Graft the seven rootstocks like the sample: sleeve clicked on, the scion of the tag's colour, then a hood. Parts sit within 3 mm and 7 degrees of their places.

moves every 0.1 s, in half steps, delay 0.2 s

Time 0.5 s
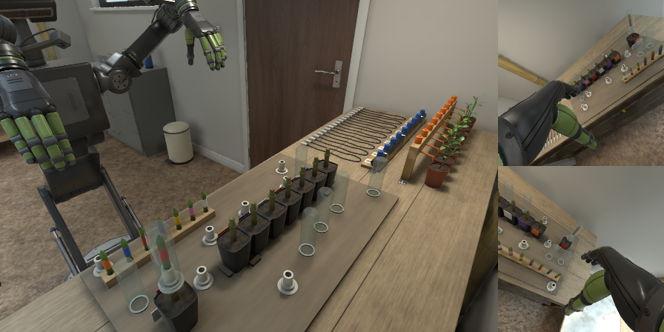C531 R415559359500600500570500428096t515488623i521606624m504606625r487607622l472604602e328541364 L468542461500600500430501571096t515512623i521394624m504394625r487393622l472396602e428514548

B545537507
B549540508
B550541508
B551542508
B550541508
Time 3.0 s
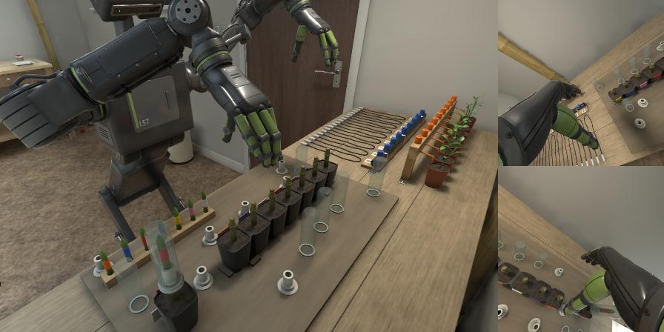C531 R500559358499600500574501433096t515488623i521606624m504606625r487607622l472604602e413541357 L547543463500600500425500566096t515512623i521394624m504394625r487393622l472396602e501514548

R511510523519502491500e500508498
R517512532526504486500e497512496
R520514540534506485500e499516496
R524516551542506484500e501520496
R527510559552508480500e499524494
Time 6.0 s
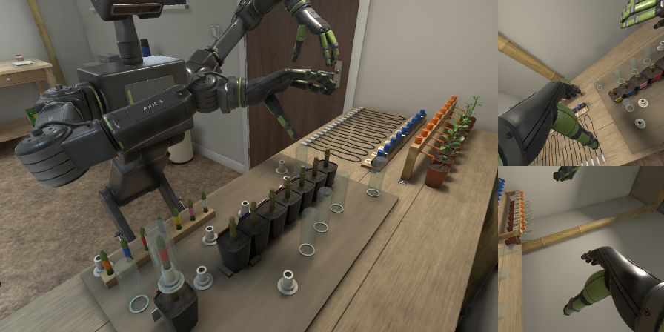C531 R531557387574559466568437538096t515488623i521606624m504606625r487607622l472604602e414559355 L547543463500600500425500566096t515512623i521394624m504394625r487393622l472396602e501514548

R443570524549534543500e505468505
R439568523542534542500e505474505
R438558519534532540500e505478505
R439548515527530536500e505480505
R441542513521530531500e505482505
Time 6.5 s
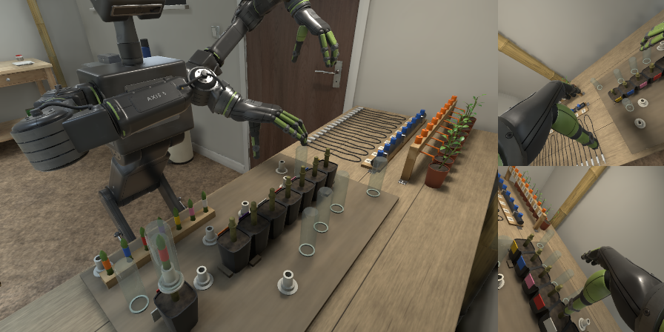C531 R515580394533594488593465486096t515488623i521606624m504606625r487607622l472604602e415552356 L547543464500600500425500566096t515512623i521394624m504394625r487393622l472396602e501514548

R447534510514526526500e505484505
R452526507511522523500e503486504
R460518504509518519500e503490504
R470512502504512514500e503490504
R480506501503508510500e502496502
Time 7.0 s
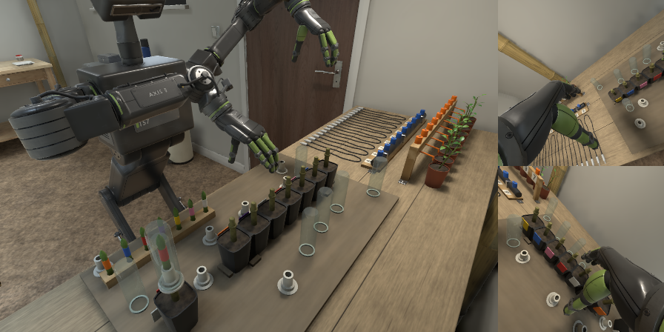C531 R499590397506600498591494459096t515488623i521606624m504606625r487607622l472604602e415547357 L547543464500600500425500566096t515512623i521394624m504394625r487393622l472396602e501514548

R490500501
R496500501
hold
hold
hold
hold
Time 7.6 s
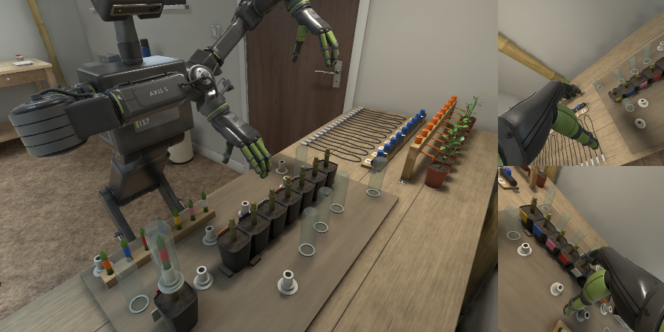C531 R496592397500600500589500455096t515488623i521606624m504606625r487607622l472604602e416546357 L547543463500600500425500566096t515512623i521394624m504394625r487393622l472396602e501514548

hold
R494496499
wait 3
Rm500499500
Ri498500500m500485500r500492501l500499501
Ri496500500m500453485r500462496l502480507
Ri495500500m501444465r502437471l505448499
Rm502457453r502445450l507437472
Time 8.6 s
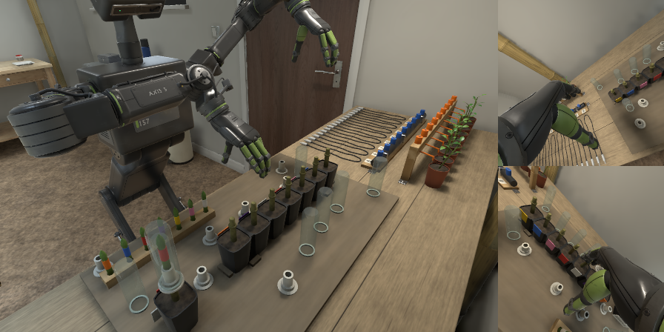C531 R496592397500600500589500455096t515488623i521606624m504603625r487605622l472604602e415546357 L547543464500600500425500566096t515512623i521394624m504394625r487393622l472396602e501514548

Ri498500500m502481463r502472451l505457452
Rr501494471
Rl500500481
Rr500501497
R498492500t500511501i499489501r500501498l501500498
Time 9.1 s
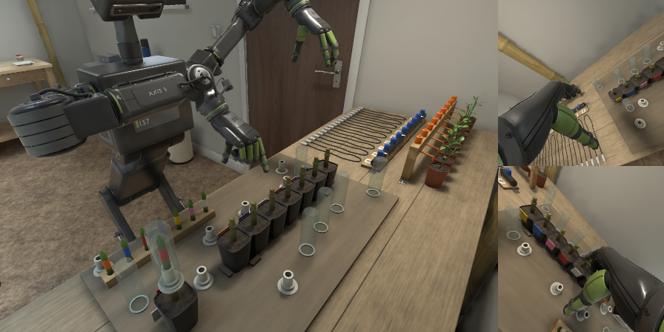C531 R496592397500600500589500455072t515488623i516605624m506544576r489540570l478538565e415546357 L547543463500600500425500566096t515512623i521394624m504394625r487393622l472396602e501514548

R498486500
R498480500t500514501i500487501
R496478499t500512500i500487500
R495484497t500513500i500487500
R493498493498502500500t500513500i500488500
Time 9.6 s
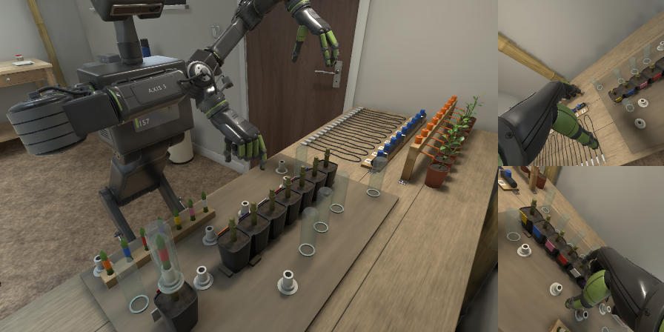C531 R496589397500600500589500455055t515499624i515594625m506543575r490541566l479539560e415545357 L547543463500600500425500566096t515512623i521394624m504394625r487393622l472396602e501514548

R493512495t500512500i500489500
R495522497t500509500i500495500
R496534499t500502500i500495500
R496544499t500502500i500498500
R496552499t500502499i500495499m500500499l500500499
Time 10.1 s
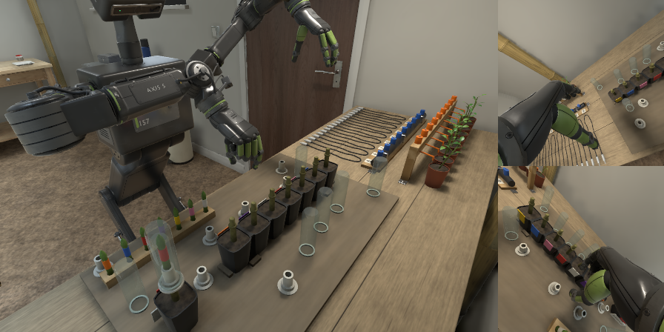C531 R495590396500600499589500454029t515516624i515577625m506543575r490541566l479539560e415546357 L547543463500600500425500566096t515512623i521394624m504394625r487393622l472396602e501514548

R496558499t501517496i502482496m500500497r500500498l500500498e502524498
R496560501t500506499i500494499m500500499r500499500l500500499
R498558500t500498501i500505501m500500501r500500501
R498556500i499511502l500500501
R498554500
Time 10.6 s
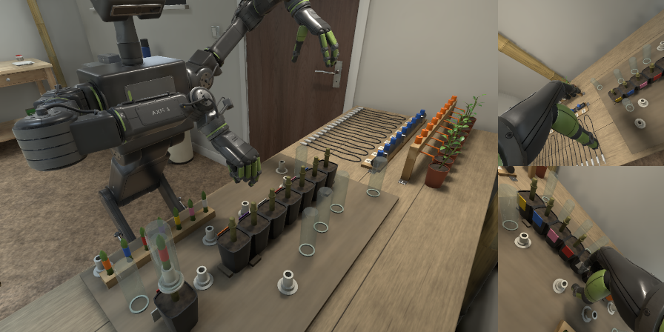C531 R495603396500600499589500454013t516526623i516565623m506543573r490540565l479539559e415553356 L547543463500600500425500566096t515512623i521394624m504394625r487393622l472396602e501514548

R496548501
R496542501t500499500
R498534500
R498528500
R498520498
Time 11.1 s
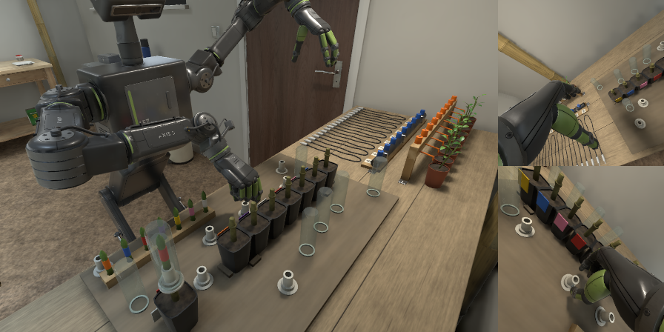C531 R495620396500600499589500454023t515520624i515574625m506543574r490540566l478539560e416562356 L547543463500600500425500566096t515512623i521394624m504394625r487393622l472396602e501514548

R496514499
R498506498e502500502
Re502496502
hold
R496498501
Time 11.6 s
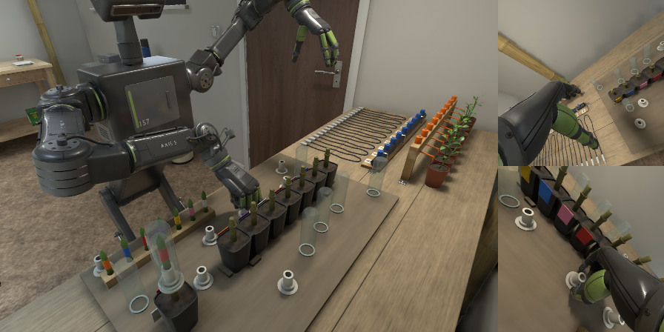C531 R495625396500600499589500454024t515520624i515574625m506543574r490540566l478539560e416565356 L547543463500600500425500566096t515512623i521394624m504394625r487393622l472396602e501514548

hold
hold
hold
R498498500t500505500i500496500
R498500500
Rt500505500
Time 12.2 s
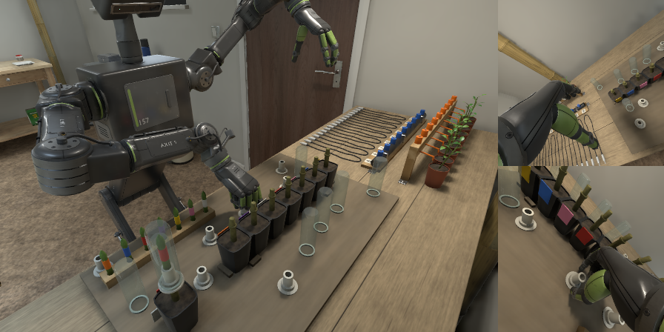C531 R495625396500600499589500454023t515520624i515574625m506543574r490540566l478539560e416564356 L547543463500600500425500566096t515512623i521394624m504394625r487393622l472396602e501514548

Rt500504500i500496500
Rt500504500
Rt500504500i500496500
Rt500504500i500496500
Rt500504500i500496500
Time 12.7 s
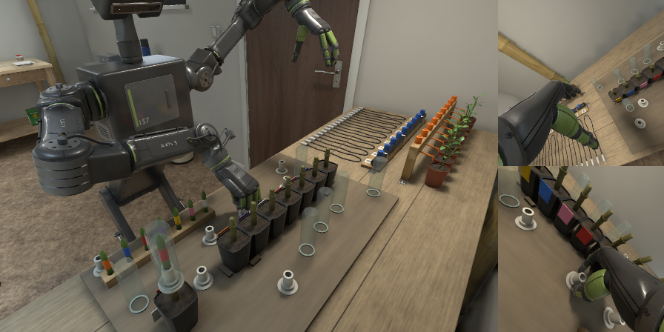C531 R495625396500600499589500454013t515527624i516568625m506543574r490540566l478539560e416565356 L547543463500600500425500566096t515512623i521394624m504394625r487393622l472396602e501514548

Rt500504500i500496500
R496494499t500504500i500496500
R496478499t500504500i500496500
R498454500t500505498i500495498m500500499r500500499l501500499
R502426500500496500500t501511496i502489496m500500497r500500497l501500497
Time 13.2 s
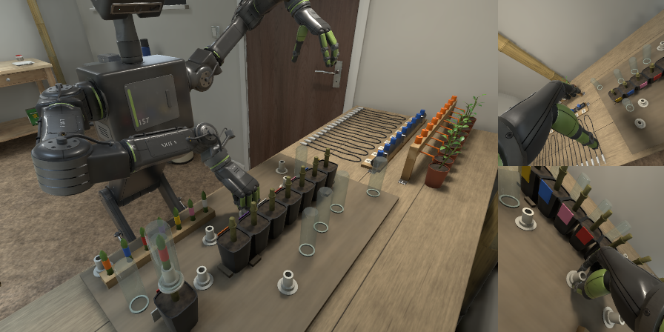C531 R494625396500600499589500454007t515532625i516564626m506543574r490540566l478539560e416564356 L547543463500600500425500566096t515512623i521394624m504394625r487393622l472396602e501514548

R506406499500494502500t501517494i502484494e498442500
R514396496500494500500m500500497r500500497e501438504
R524396497500492500500t502516495m500500497r500500497l501501497e505444509
R539404492500488500500m500500497
R555418488500484500500m500500497r500500497
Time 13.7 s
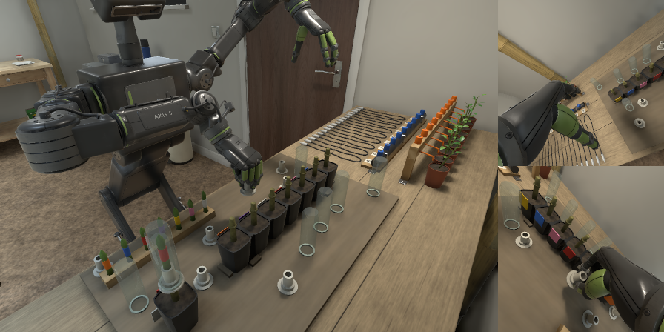C531 R497602395500600499591500458004t514534624i515562625m506544571r490540563l479539557e415553356 L547543464500600500425500566096t515512623i521394624m504394625r487393622l472396602e501515548

R571438486502482500500m500500497r500500497l500500498
R580462482502482500500
R574490483500482500500m500500497r500501497l500500498
R559512487500486498500
R533524493500492498500m500500497l500501498
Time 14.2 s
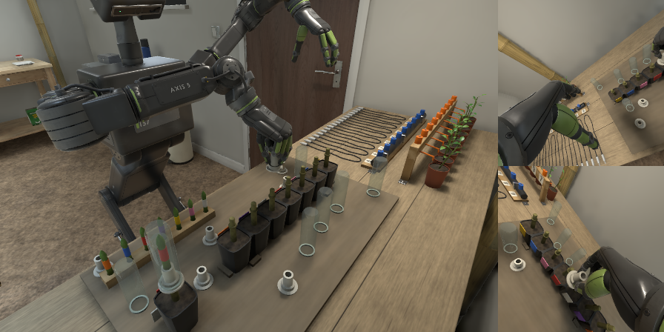C531 R514586393499600501596501471004t515534624i515562625m507544567r490540559l479540553e423546362 L547543463500600500425500566096t515512623i521394624m504394625r487393622l472396602e501514548

R512526496500496498500
R500516498m500501498r500501499
hold
hold
Rr499501499l500501500
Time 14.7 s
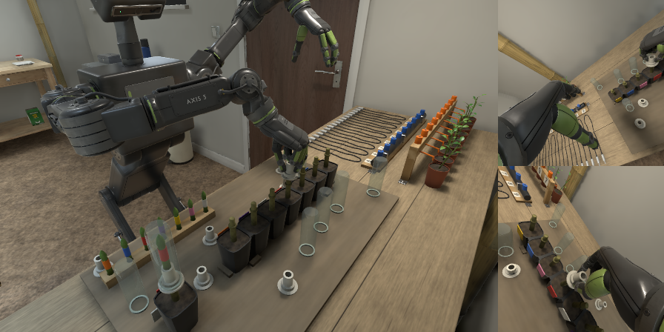C531 R523591391499600500598501478005t515534624i515562625m507544563r490542557l478541551e429550365 L547543463500600500425500566096t515512623i521394624m504394625r487393622l472396602e501514548

hold
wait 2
R496500501
R494502501
R492504503
R494506501
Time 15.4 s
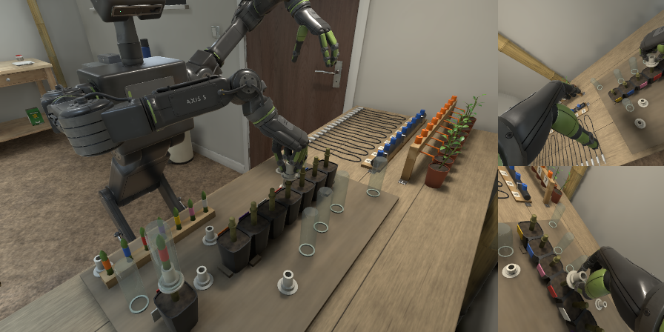C531 R523591391499600500598501478005t515534624i515562625m507545563r490543556l478542551e429550365 L547543463500600500425500566096t515512623i521394624m504394625r487393622l472396602e501514548

R496508501e500498500
R498510498
R498508500
R496510501
R496506501
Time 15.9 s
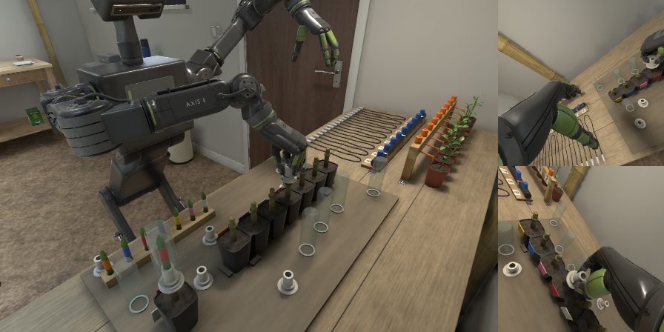C531 R522594391499600500598501478005t515534624i515562625m507545563r490543556l478542551e428550365 L547543463500600500425500566096t515512623i521394624m504394625r487393622l472396602e501514548

hold
hold
Rt504517494
R498502498t505526489i505476490
R498506498t505531486i506471487
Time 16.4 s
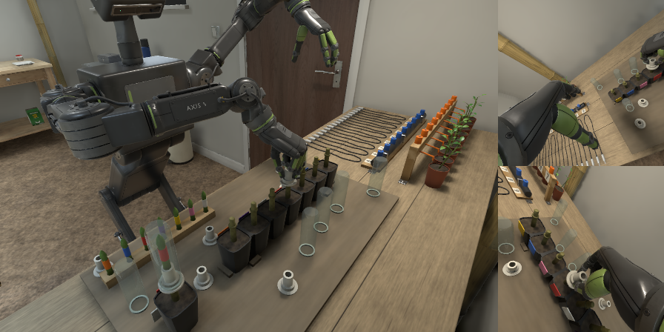C531 R522596391499600500598501478005t515534624i515562625m507545563r490543556l478542551e428551365 L547543463500600500425500566096t515512623i521394624m504394625r487393622l472396602e501514548

R496508501i506470486
R496508501
R496512501r500501500
R496518501
R496522501
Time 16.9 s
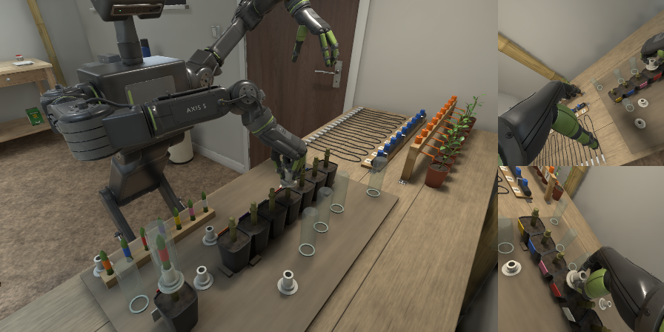C531 R522597391500600500598500478004t516534624i515561625m507545563r490543556l478542551e428552364 L547543464500600500425500566096t515512623i521394624m504394625r487393622l472396602e501514548

R496526501
R498528500
R498534498
R497538496
R501500496500500502500
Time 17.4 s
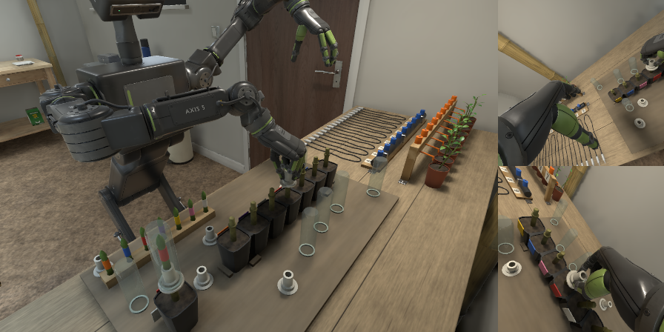C531 R522597391501600500598499478004t516534624i516561624m507545563r490543556l478542551e428553364 L546542464500600500425500566096t515512623i521394624m504394625r487393622l472396602e501514548

hold
R501502496
hold
hold
hold
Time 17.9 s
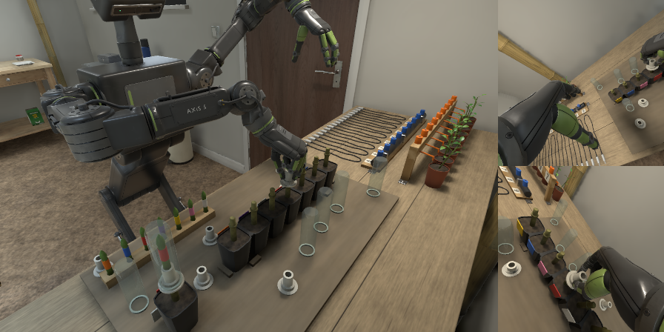C531 R523597391500600500598500478004t516534624i516560624m507545563r490543556l478542551e428553364 L547543463500600500425500566096t515512623i521394624m504394625r487393622l472396602e501514548

R498502498498500502500t503532485
L500498502500498500500
R497502496 L501500510500496500500
L503502518498494502500
L504502526496490503500
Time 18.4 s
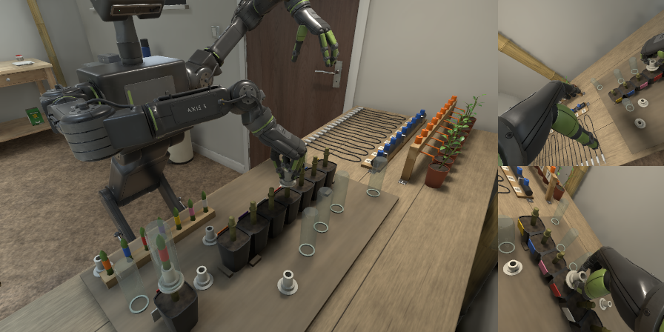C531 R522597392499600500598501478004t516534624i516560624m507545563r490543556l478542551e428553365 L547543464500600500425500566096t515512623i521394624m504394625r487393622l472396602e501514548

L507504533497488505500e491512523
L508508539497486505500e490514526
L509512545497482507500e490522530
L507516549495480507500e492528531
L507520549495480509500e493534533
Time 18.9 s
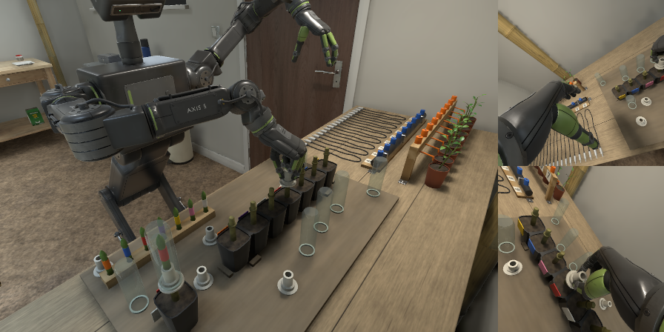C531 R522597392499600500598501478004t516534624i516560624m507545563r490543556l478542551e428553365 L549544472497600496419499558096t515512623i521394624m504394625r487393622l472396602e499518553

L505526550494480511500e495540533
L503532546494480513500e495544533
L500536542494480513500e498548531
L497542535492480515500e500554528
L494546527492482515500
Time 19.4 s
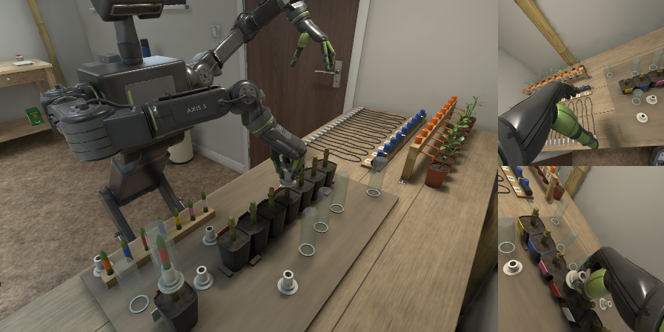C531 R522597392499600500598501478004t516534624i516561624m507545563r490543556l478542551e428553365 L551551485488599489410494542096t515512623i521394624m504394625r487393622l472396602e497528562

L490548516494484517500
L488548504494486517500e513556508
L485550494494488517500e520564501
L483548482496492515500e527564492
L480542471498494512500e532556483
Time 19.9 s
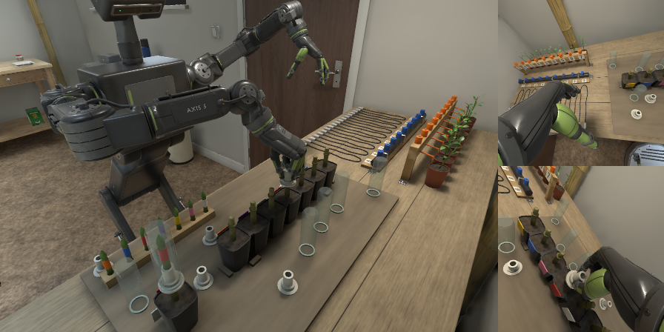C531 R522597392499600500598500478004t516534624i516561624m507545563r490543556l478542551e428553365 L548564490476595479406482528096t515512623i521394624m504394625r487393622l472396602e499543568

L476538459500496512500e533548477
L473532453501500510500
Re503502504 L470526448503502508500e535534465
Re503502504 L470518446505502503500e537524460
Re503502504 L470510444506502499500e536512456
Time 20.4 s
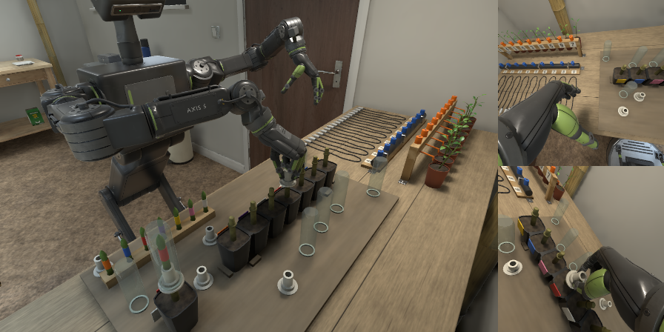C531 R522597392499600500598500478004t516534624i516561624m507545563r490543556l478542551e428553364 L543575483467591475407472524096t515512623i521394624m504394625r487393622l472396602e508558563

L468506444508504497500e538506454
Re500500502 L468500448509504495500e533496451
L469496452509504491500e532488453
Re500498502 L469490456508504489500e528482454
L472488460510502486500e523474452
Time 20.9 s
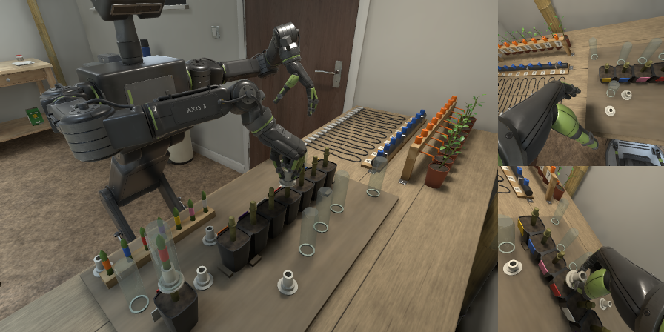C531 R522597392499600500598501478004t516534624i516560624m507545563r490543556l478542551e428553365 L535579467466592482408471525096t515512623i521394624m504394625r487393622l472396602e518561550

L475486465510500484500e520472455
L480484471510500482500e515466462
L480484477510500482500e511466466
L483482480508500483500e508466469
L486484484506498483500e504468473
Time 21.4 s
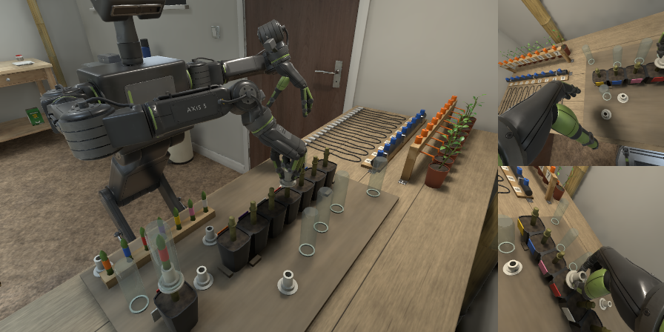C531 R522597392499600500598501478004t517534624i516561624m507545563r490543556l478542551e428552365 L529577457479597492405481524096t515512623i521394624m504394625r487393622l472396602e524554538

L488484488506498485500e503470477
Rt502531485 L490486489506498487500e501472482
L493488491504498487500e500476486
L493488495503498490500e499482490
L493490497501498492500e499488494
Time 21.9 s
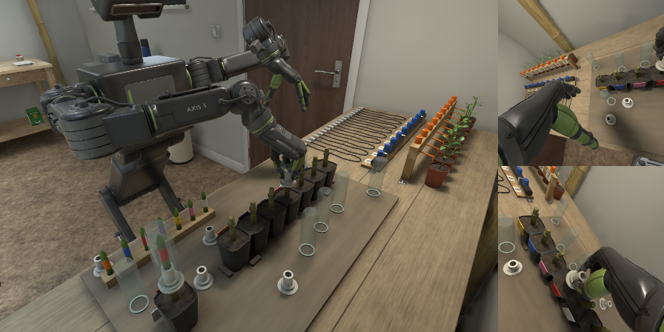C531 R522597392499600500598501478004t516534624i516561624m507545563r490543556l478542551e428552365 L527573453494600498403494522096t515512623i521394624m504394625r487393622l472396602e526545530

L496494499501500496500e499494496
Le500498498
hold
hold
hold
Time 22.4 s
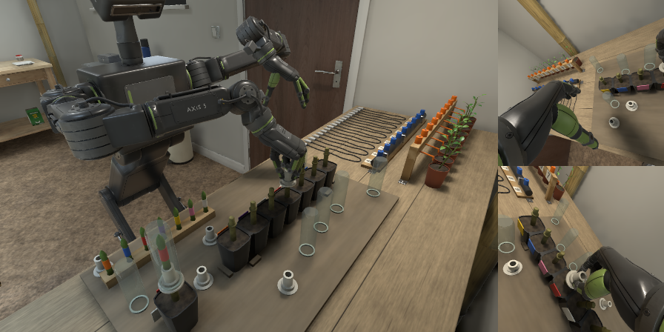C531 R522597392499600500598500478004t516534624i516560624m507545563r490543556l478542551e428552365 L526571453500600500402500521096t515512623i521394624m504394625r487393622l472396602e525542528

hold
L496496499
L494496499
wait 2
L498498498
Lm500502500
Li498500500m500519499r500511501l500502501
Li496500500m500544485r500542494l502524507
Li495500500m501556462r502564467l506554496
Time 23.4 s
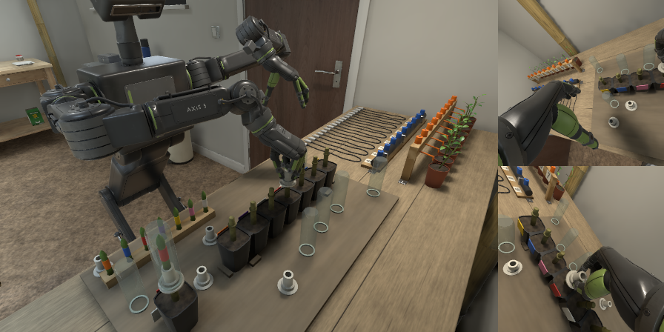C531 R522597392499600500598500478004t516534624i516560624m507545563r490543556l478542551e428552365 L526571452500600500402500521096t515512623i521394624m504394625r487393622l472396602e525542528

Lm502543456r503553448l507562468
Li498500500m502519467r502525453l504539454
Lm501504486r501504475l501512464
Lm501501494l501500485
Rt501530487i505473487 Lt500499500i499501500m500500496r500500497l501500494
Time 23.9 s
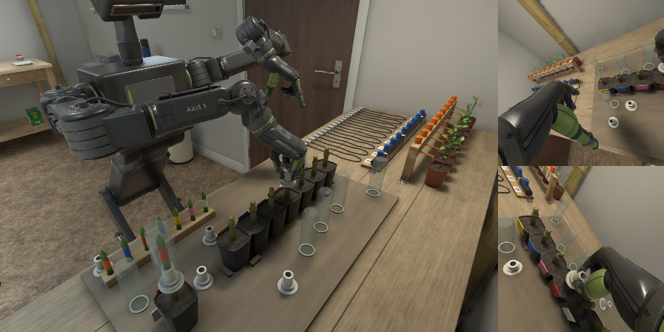C531 R522597392499600500598500478004t516534624i516560624m507545563r490543556l478542551e428552365 L526571452500600500402500521072t515512623i516396624m505455586r490460582l478458588e525542528

R497500496t500515495i502486495 L498492498t500489501i499511501l501500496
R497498496t500499500i499500500 L497484496t500488501m500500498e496484499
R497488496t500498500i499502500 Lt500485501i500515501e494482501
R497476496t500496500i500504500 L497500496t500487500i500513500
R497460494t499492500i500508500m500499503r500498502l500499502 L497518496500500498500t500487500i500513500
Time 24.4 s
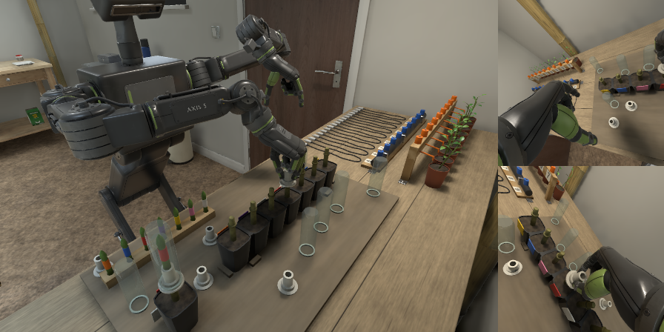C531 R522597392499600500598501478006t516532624i516561624m507545563r490543556l478542551e428552365 L526570452499600500402500521058t515504624i515404625m506456575r490460566l479461560e525540528

R497446490t499492500m500500504r500499503l501498503 L498534498t500487500i500512500
R493450469t499495500i500504501m500500507r500498507l501498506 L498548498t500498500i500503500e503514504
R489466439m500500506l500499503 L498560498t500487499i501513499m500500498r500499498l500500499
R488488415t500501500m500500506r500499503l500500502 L498566498t500498500i500505500m499500500r500499500l500501500
R486504403m500499504r500500502l500500502 L498568498t500497500m500500501l500501500
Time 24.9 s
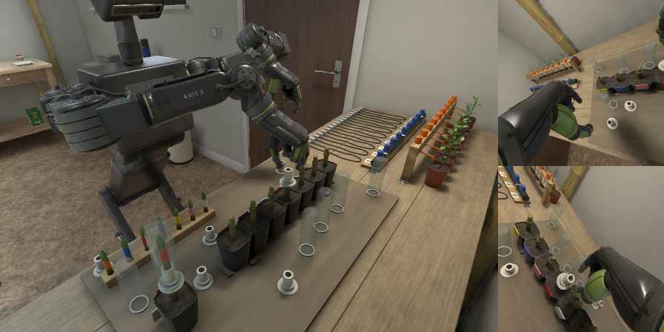C531 R522587388499600500598501478019t515523624i515569625m507544567r490542560l478540554e427548365 L526577451500600500402500521032t515486624i515422625m506456574r490460566l479461560e525542529

R485514399i499500500m500500503r500500502 L498568498t500496500i500505500m500500501l501500500
R485520399 L496568501t502478495i503522494m500500498r500500498l500499498
R486532405r500500502l501500502 L498568500t500499500i500501500m500499500r500501500l500499500
R487544411 L498568500i499492501m500500501e501520496
R488560419e491532493 L498568500502498498500t499511502m500500501r500500501e505520491
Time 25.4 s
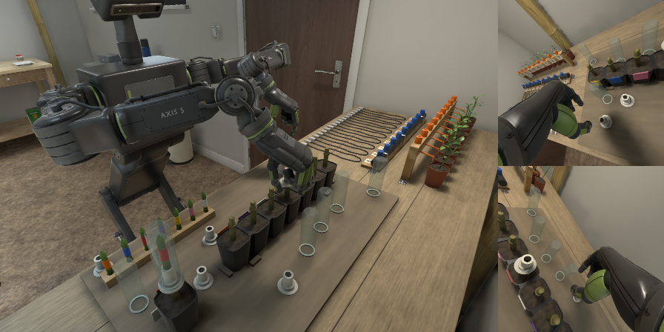C531 R520589362499600500598501478018t516524624i515569626m507544574r490541565l478540558e421552359 L526596451500600500402500521016t516476624i516434624m506457574r490459566l479461559e527550530

R490572431 L498564500
R492580447r500499500 L498560500
R493592463500500500500 L498556500
R495586477 L498544500
R496572488 L498534500
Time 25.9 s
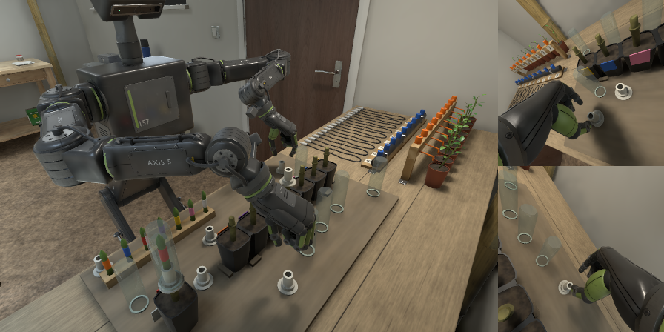C531 R518604343499600500598501478018t516524624i515569626m507544574r490541566l479540559e419562358 L526613451501600501402501521023t515480624i515426625m506456574r490460566l478460560e528557528

R495554497 L496524501
R496536499 L496516501
R498518500 L498508500
hold
hold
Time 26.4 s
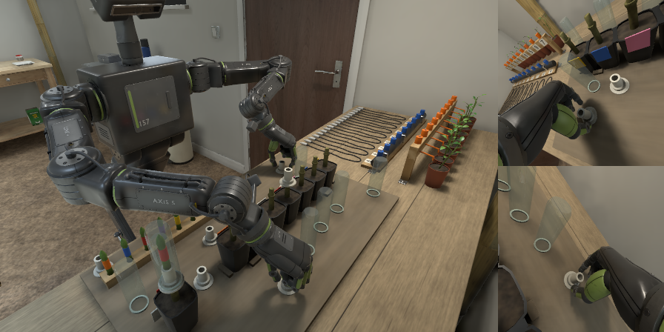C531 R517625338499600500598501478018t516524624i515569626m507544574r490540566l479540559e419571359 L526624451501600501402501521024t515480624i515426625m506456574r490460566l478460560e528561527

R496496501i500498500 Lt500499500i500501500
R494498503t499504500i500494500 L494500501t500495500i500505500
R495498505
Rt500504500i501494500 L494500503t500496500i500505500
Rt500504500i501494500 Lt500496500i500505500
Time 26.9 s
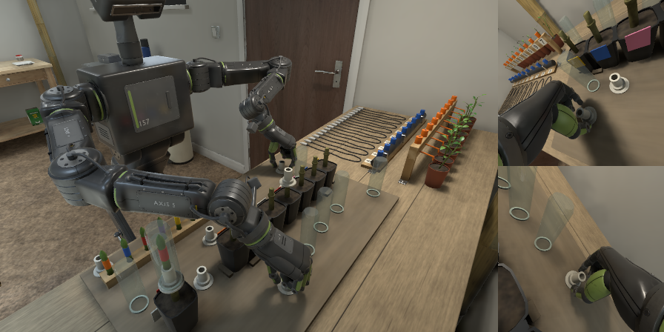C531 R517626338499600500598501478017t516524624i515569626m507544574r490540566l479540559e419572359 L526625451501600500402501521023t515480624i515426625m506456574r490460566l478460560e528561527

Rt500504500i501494500 Li500505500
R498494500t500504500i501494500 Lt500497500i500505500
R498476500t500499500i501493500e502486500 Lt500496500i500505500
R496452503t501504499i501494498e501474496 Li500505500
R492422503t501512497i501488496m500500498r500501498l500500498e495460493 Lt499496500i500506500
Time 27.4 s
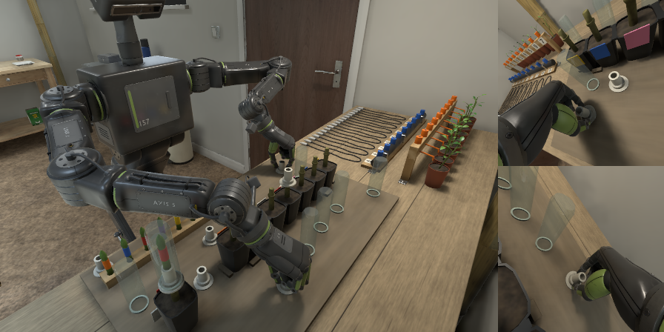C531 R517626339499600500598501478008t515529625i516561626m507544574r490540566l479540559e419572359 L526625451501600501402501521012t515473624i515435626m506457574r490460566l478460560e528561527

R487400506t502520494i502485493m500500497r500500497e491454491 L498494500t500496500i501506500
R479394511t502520494i503484494l501500497e484450486 L498478500500502500500t500498500i501503499
R470396516t502520494i503483493m500500497r500500497e474450486 L498456498500506500500t501492498i501509497m500500498r500500498l501500499e498496502
R453408527m500500497r500500497l501501498e461458481 L497428496500508500500t501485495i502514494m500500497r500500497l501500497e496478513
R440416535t503519494m500500497l500500498e442462478 L501404492498512500500t502483494i503516494m500500497e494460515
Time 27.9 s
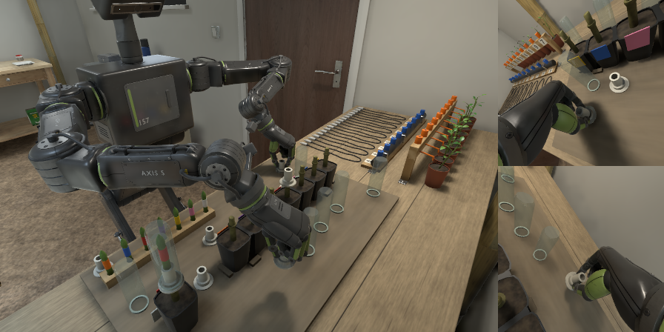C531 R515605340499600500598500478006t515530624i516558626m507544571r490540563l479540557e416561356 L526623451501600500402501521007t515470625i516440626m506457574r490460566l478460560e528560527

R423442543502498500500t503518494m500500497r500500497l500500498e432474475 L504398485500516500500t502482494i503517494m500500497r500500497e495460511
R416462548 L511400476500520500500m500500497r500500497l500500498e496464501
R423492543m500500497r500501497l500501498 L517408463500526500500m500500497l500500498e499470492
R438510535 L523416452500532500500m500500497r500500497l500500498e500468484
R463526524m500500497r500501498l500501498 L528436445500534500500m500500497l500499498e503478477
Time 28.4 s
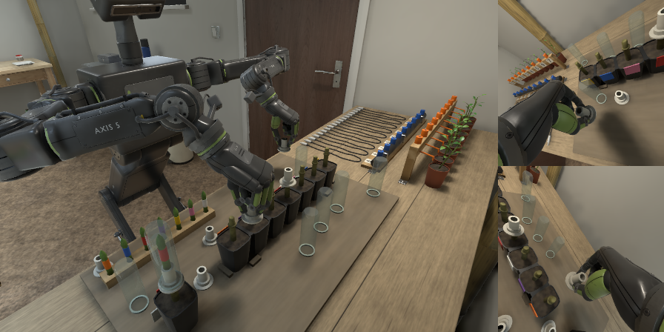C531 R500587348500600500598500479006t514530624i516558626m507544568r490540560l479540554e399552349 L527603449501600500405501531005t515469624i516441625m506456570r490460562l479460557e527552530

R484528512 L530454441500534500500m500500497r500499497l500499498e506490473
R495518505 L532472441500534500500e506492471
R496506501t504518494m500501498r500501499l500501499 L532482441498536500500m500500497r500499498l500499498
L530490439498536500500
L530498441500534500500
